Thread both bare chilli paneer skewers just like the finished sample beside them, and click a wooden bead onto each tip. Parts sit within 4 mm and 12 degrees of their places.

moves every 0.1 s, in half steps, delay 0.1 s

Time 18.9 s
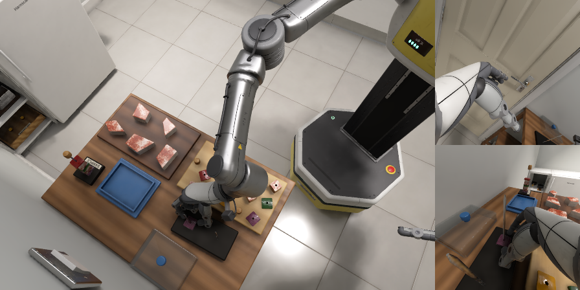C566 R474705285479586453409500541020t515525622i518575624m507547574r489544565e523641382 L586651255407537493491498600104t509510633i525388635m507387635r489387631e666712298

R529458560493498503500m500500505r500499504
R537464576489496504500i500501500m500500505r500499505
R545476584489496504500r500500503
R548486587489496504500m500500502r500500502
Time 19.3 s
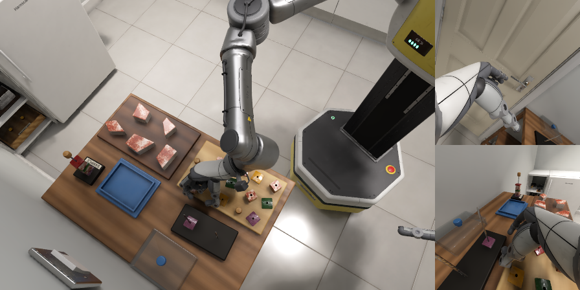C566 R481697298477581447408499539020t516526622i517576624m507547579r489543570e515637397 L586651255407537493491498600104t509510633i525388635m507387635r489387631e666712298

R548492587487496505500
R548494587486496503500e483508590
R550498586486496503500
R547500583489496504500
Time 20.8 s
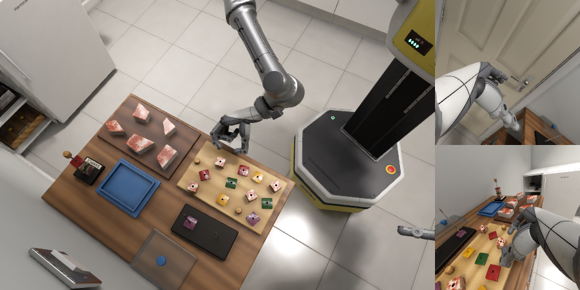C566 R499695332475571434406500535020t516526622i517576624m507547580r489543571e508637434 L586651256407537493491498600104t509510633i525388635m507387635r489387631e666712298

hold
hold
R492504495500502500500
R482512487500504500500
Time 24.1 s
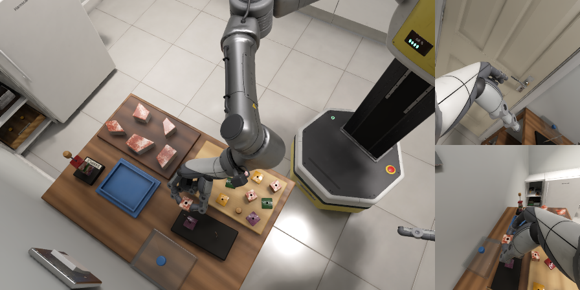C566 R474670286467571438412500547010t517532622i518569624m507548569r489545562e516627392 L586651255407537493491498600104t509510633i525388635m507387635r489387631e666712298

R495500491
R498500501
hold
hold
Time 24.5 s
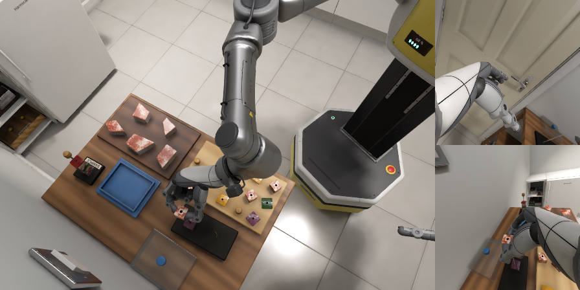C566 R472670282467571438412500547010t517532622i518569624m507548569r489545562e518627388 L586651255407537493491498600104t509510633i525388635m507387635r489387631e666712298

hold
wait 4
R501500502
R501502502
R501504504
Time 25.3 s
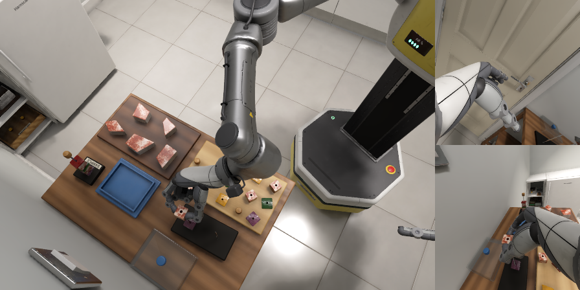C566 R472671282467571437412500547010t517532622i518569624m507548569r489545562e518627388 L586651255407537493491498600104t509510633i525388635m507387635r489387631e666712298

R501504504
R501504502
R501506502e505496490
R503508501e503490492
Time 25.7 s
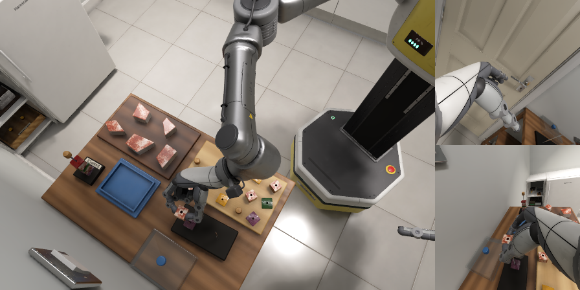C566 R472672282467571438412500547010t517532622i518569624m507548569r489545562e518628388 L586651255407537493491498600104t509510633i525388635m507387635r489387631e666712298

R501506502e503494492
R501502504
Rt500505498
Rt500505498
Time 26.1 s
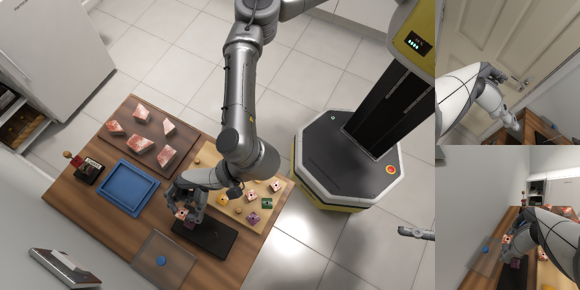C566 R472673282467571437412500547010t517532622i518569624m507548569r489545562e518626387 L586651255407537493491498600104t509510633i525388635m507387635r489387631e665713298

Rt500505498
R501500502t500505499
R501512502t500505499
R501526504t500505499
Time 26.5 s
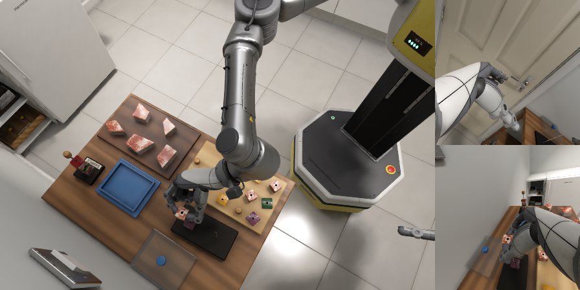C566 R472674282467571437412500547010t517532622i518569624m507548569r489545562e518626387 L586651255407537493491498600104t509510633i525388635m507387635r489387631e665713298

R501540504t500505499
R501550502t500506499
R501552502t500506498e510524486
R501548504t500506498e510512486
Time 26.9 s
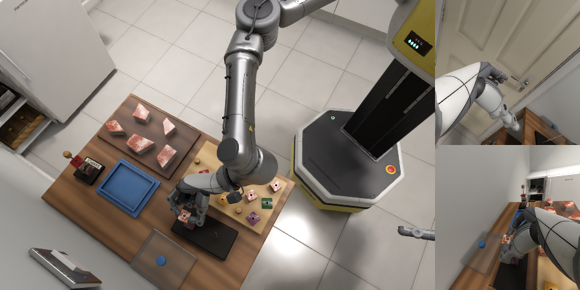C566 R472684282467571437412500547010t517532622i518568624m507548569r489545562e519631387 L586651255407537493491498600104t509510633i525388635m507387635r489387631e665713298

R501544504t500506498
R501542504t500505499
R501538504t500505499
R501530502t500505499e510512486
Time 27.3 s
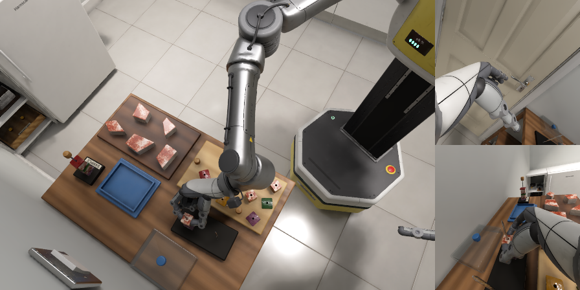C566 R472694282467571437412500547010t517532622i518568624m507548569r489545562e520634385 L586651255407537493491498600104t509510633i525388635m507387635r489387631e666712299

R501526502t500506498e510504486
R501522504t500504499i501496499e509506484
R501514504t500501500i500499500e508504486
R501508504t500499500i500501500e505508492
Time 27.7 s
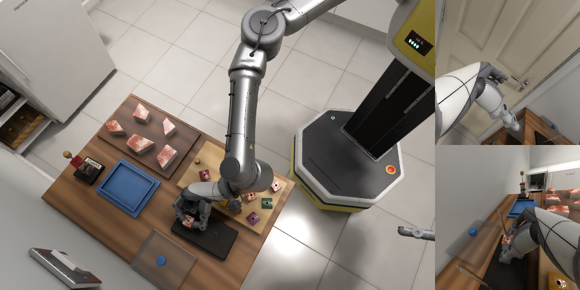C566 R472700282467571437412500547010t517532622i518569624m507548569r489545562e522636383 L586651255407537493491498600104t509510633i525388635m507387635r489387631e666712299

R501504504
Rt500499500
Rt500499500i500501500
Rt499497500i499503500
Rt499494500i499507500m500499503r500499503
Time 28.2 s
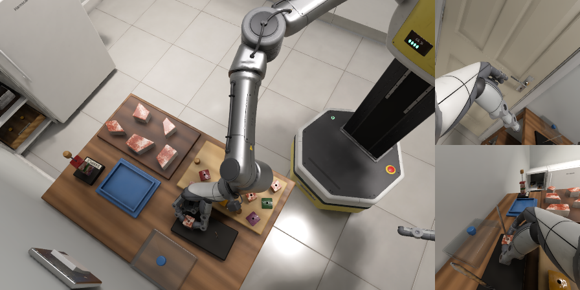C566 R472701282467571437412500547013t516530622i518570624m507548569r489545562e522636382 L586651255407537493491498600104t509510633i525388635m507387635r489387631e665712298

Rm500500506r500499505
Rm500499507r500499506
R502496506m500500506r500499505
R508492516m500500505r500499504
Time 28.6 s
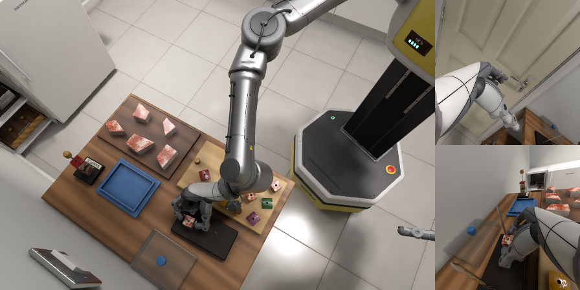C566 R472701282467571437412500547021t515524622i517577624m507547575r489544567e522636382 L586651255407537493491498600104t509510633i525388635m507387635r489387631e666712298

R518486530
R531482548502498499500
R544482565505494496500
R556486573512488493500
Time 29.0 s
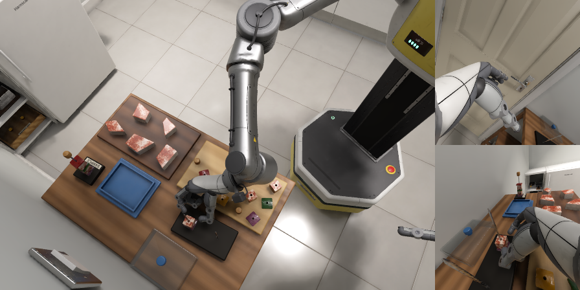C566 R476699288467571438411499546022t515524622i517577624m507547580r489543571e518633388 L586651255407537493491498600104t509510633i525388635m507387635r489387631e666712298

R561490575518482491500
R564494572520480490500
R565498569520480490500
R564500567519482493500
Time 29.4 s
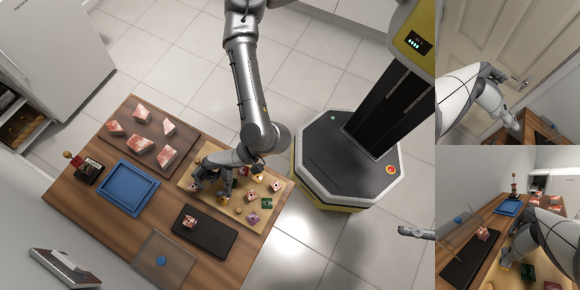C566 R489697304478579442407500536022t515524622i517577624m507547580r489543571e512626403 L586651255407537493491498600104t509510633i525388635m507387635r489387631e666712298

R557500560515484494500
R543500546511490496500
R530500529
R516500513
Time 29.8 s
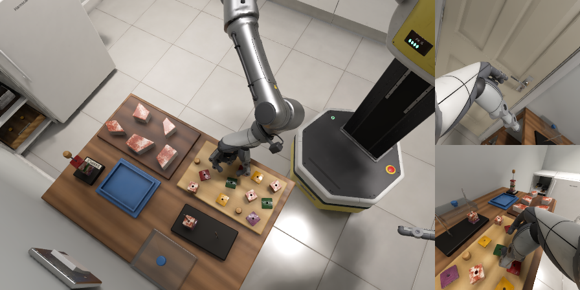C566 R501697317486585449403500525022t515524622i517577624m507547580r489543571e509622412 L586651256407537493491498600104t509510633i525388635m507387635r489387631e666712298

hold
hold
hold
R499508492
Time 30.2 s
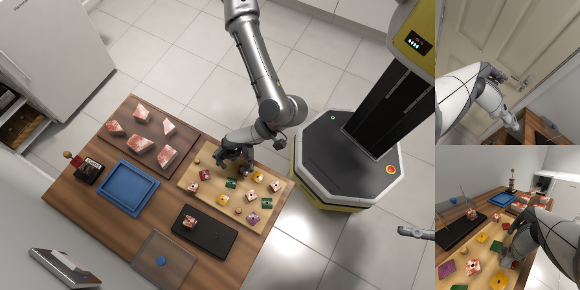C566 R503698319487586450403500525022t515524622i517577624m507547580r489543571e509621412 L586651255407537493491498600104t509510633i525388635m507387635r489387631e665712298

R495516482
R495524476
R494526474
R496524478
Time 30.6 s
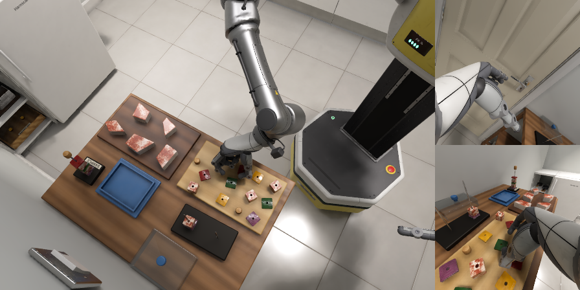C566 R502702314487586450403500525022t515524622i517577624m507547580r489543571e510624409 L586651255407537493491498600104t509510633i525388635m507387635r489387631e665712298

R498520488
R500516496
R499510498t500502500i500497500
R500504500t501505500i501494500
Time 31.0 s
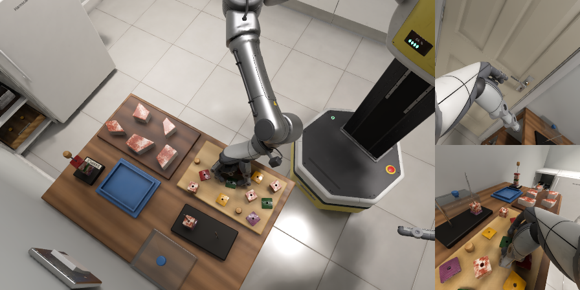C566 R501707311487586450403500525021t515524622i517576624m507547580r489543571e511628405 L586651255407537493491498600104t509510633i525388635m507387635r489387631e665712298

R503502501t501505500
Rt501505500i501494500
Rt501505500i501494500
Rt500502500i500497499
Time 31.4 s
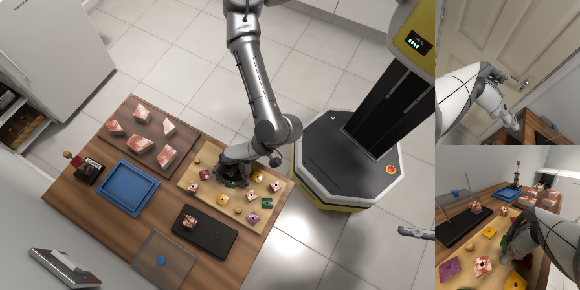C566 R501707311487586450403500525014t516529622i518571624m507547580r489543571e511628405 L586651255407537493491498600104t509510633i525388635m507387635r489387631e666712298

Rt500503499i500496498m500500497r500501497
R500498500r500500497
R500486500t501505499i501495498m500500496r500500497
R497472497t500504499i500496499m500500497r500500497
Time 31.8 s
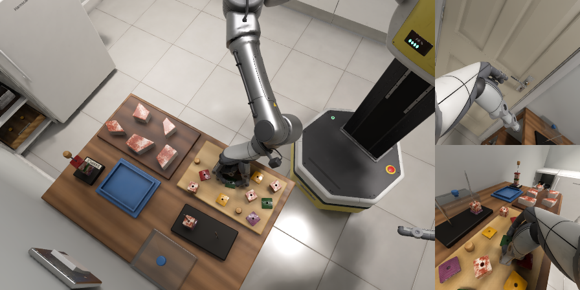C566 R501707311487586450403500525014t516529622i518570624m507547577r489544568e511628405 L586651255407537493491498600104t509510633i525388635m507387635r489387631e666712298

R490454491500502500500t500504499m500500497
R481440484500504500500r500501498
R469428469500510500500
R458422458500514500500
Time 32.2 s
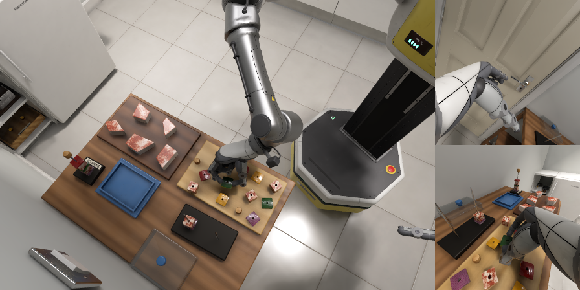C566 R497696308486586450404500527013t516529622i518570624m507547574r489544565e511623405 L586651255407537493491498600104t509510633i525388635m507387635r489387631e665712298

R452422452500516500500
R448428447500516500500
R442434443499516503500
R442442443499516503500
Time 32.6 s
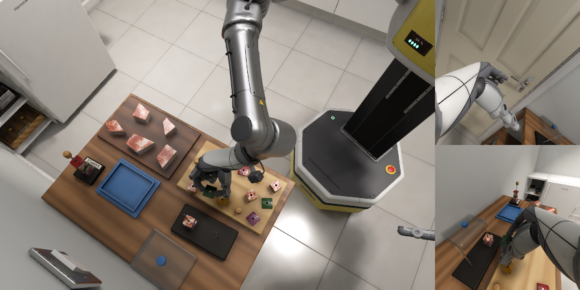C566 R484679295480586453408500540013t516529622i518570624m507547574r489545565e516616392 L586651255407537493491498600104t509510633i525388635m507387635r489387631e665712298

R446458448498512501500t500505499i501496498
R453474456498508501500t500505499i501495498m500500499
R464486467499504503500t500505499r500500499
R477494479499502503500t500505499
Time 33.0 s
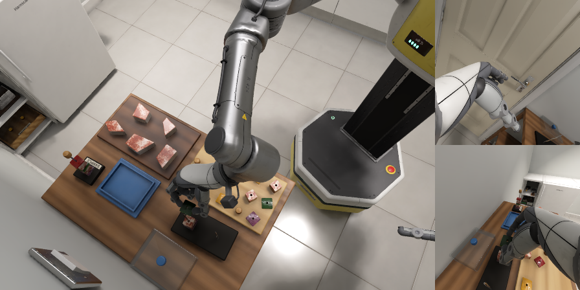C566 R474672284477586455411501546013t516529622i518570624m507547573r489545565e522616380 L586651255407537493491498600104t509510633i525388635m507387635r489387631e665712298

R488498492t500505499m500501499
Rt500504499i500496499
Rt500504499
Rt500504499m500500501r500500501
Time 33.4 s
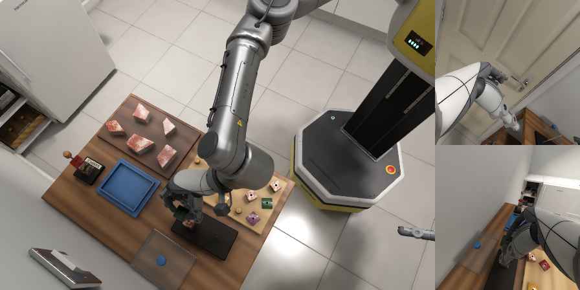C566 R472672283476586454411500546014t516529622i518570624m507548572r489545564e524616379 L586651255407537493491498600104t509510633i525388635m507387635r489387631e665712298

Rt500504499
R503502503t500504499
R505504502
R505506502
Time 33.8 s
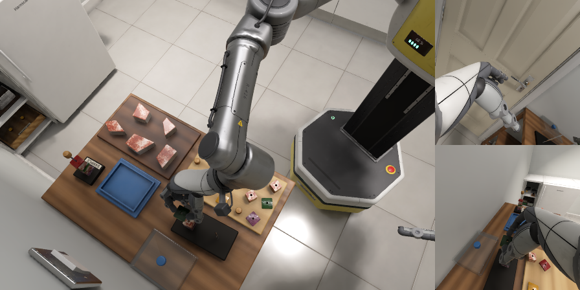C566 R472673283476586454411500546014t516529622i518570624m507548573r489545565e523616379 L586651255407537493491498600104t509510633i525388635m507387635r489387631e666712298

R503506503
R501506502
R501506502
R501506504
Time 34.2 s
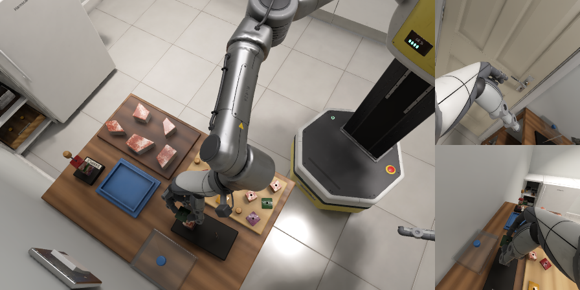C566 R472675282476586454411500546014t516529622i518570624m507548573r489545565e524617378 L586651255407537493491498600104t509510633i525388635m507387635r489387631e666712298

R501510504
R501522504
R501534504
R501544504
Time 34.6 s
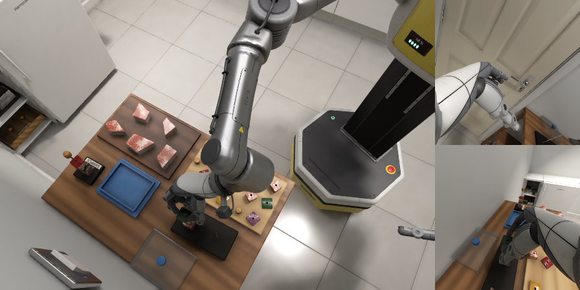C566 R473679283476586454411500546014t516529622i518570624m507548573r489545565e524619378 L586651255407537493491498600104t509510633i525388635m507387635r489387631e666712298

R501546502
R503542501
R503540503
R501534504
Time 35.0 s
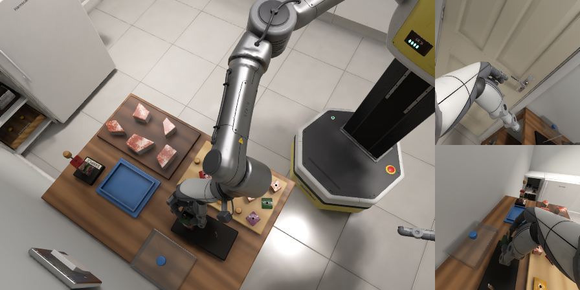C566 R473689282476586454411500546014t516529622i518570624m507548573r489545565e525625377 L586651255407537493491498600104t509510633i525388635m507387635r489387631e665712298

R501530504
R501526504
R501520504t500503500i501497499
R501512504t500501500i500499500
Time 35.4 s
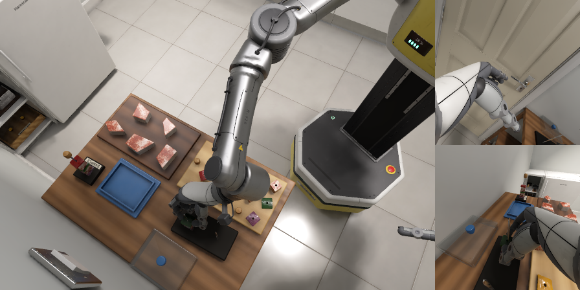C566 R473696283476586454411500546014t516529622i518570624m507548573r489545565e526629376 L586651255407537493491498600104t509510633i525388635m507387635r489387631e665712298

R501508504t500499500i500501500
hold
Rt500499500i500501500
Rt500499500i500501500
